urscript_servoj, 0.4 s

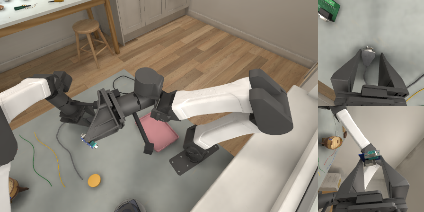R joints 41 -33 154 -42 39 72, 158 -5 262, -4 99 11, -44 -11 89, 44. L joints 33 45 70 61 76 74, 403 -20 17, -6 -25 -97, -66 74 -15, 48. Camera -96 -40 639, 53 -33 -78, -53 -85 0
servoj([0.7144, -0.5709, 2.6933, -0.7266, 0.6858, 1.2494]) # right
rq_move(106) # right
servoj([0.5738, 0.7787, 1.2185, 1.0571, 1.3274, 1.2986]) # left
rq_move(92) # left

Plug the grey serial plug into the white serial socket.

rq_move(140) # right
servoj([0.5734, 0.7950, 1.1873, 1.0770, 1.3109, 1.3045]) # left
rq_move(186) # left
